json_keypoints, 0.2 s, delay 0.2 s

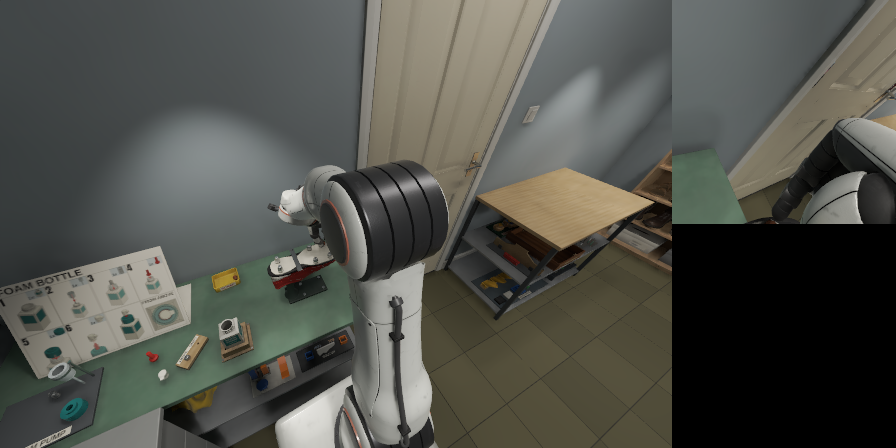R 599 -143 220, 3 -5 -100, 52 -85 6, 5, tips 22 47 177, 23 83 178, 9 64 89, -14 60 80, -31 60 72. Base. Camera 16 116 835, 67 -36 -65, -47 -88 0
{"arm": {"points": [595.8, -137.1, 339.3, 592.5, -132.1, 218.8, 605.8, -153.8, 220.2], "thumb": [22.3, 46.8, 176.7], "index": [22.7, 83.2, 178.5], "middle": [9.3, 63.9, 88.8], "ring": [-13.8, 60.0, 79.8], "little": [-31.3, 59.8, 72.4]}, "base": [0.0, 0.0, 0.000]}

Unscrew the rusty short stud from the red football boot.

{"arm": {"points": [601.1, -134.3, 338.3, 601.7, -120.9, 217.3, 597.7, -162.1, 219.8], "thumb": [21.2, 36.4, 176.7], "index": [21.5, 96.0, 178.5], "middle": [9.3, 62.1, 100.6], "ring": [-13.7, 57.3, 91.3], "little": [-30.5, 57.0, 80.9]}, "base": [0.0, 0.1, 0.000]}
